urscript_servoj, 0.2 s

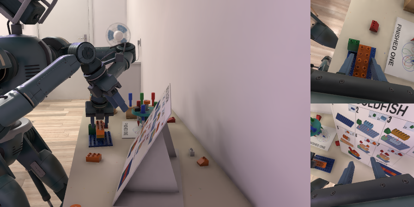R joints 63 44 -43 114 -102 87 7, 485 -131 226, 36 45 -82, 78 -62 0, 45. L joints 95 22 -113 117 100 -96 30, 288 142 61, -23 46 -86, 90 44 0, 45. Torso joints 316. Base. Camera 831 -1032 473, -24 94 -24, 97 25 2
servoj([1.1048, 0.7763, -0.7581, 1.9877, -1.7873, 1.5113, 0.1182]) # right
rq_move(152) # right
servoj([1.6575, 0.3812, -1.9733, 2.0492, 1.7481, -1.6686, 0.5187]) # left
rq_move(152) # left
set_torso([0.316])
set_base([0.000, 0.000, 0.0000])

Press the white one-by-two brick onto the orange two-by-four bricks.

servoj([1.1036, 0.7769, -0.7582, 1.9884, -1.7878, 1.5102, 0.1178]) # right
servoj([1.6737, 0.3842, -1.9583, 2.0553, 1.7679, -1.6813, 0.5188]) # left
set_base([0.000, 0.000, 0.0001])
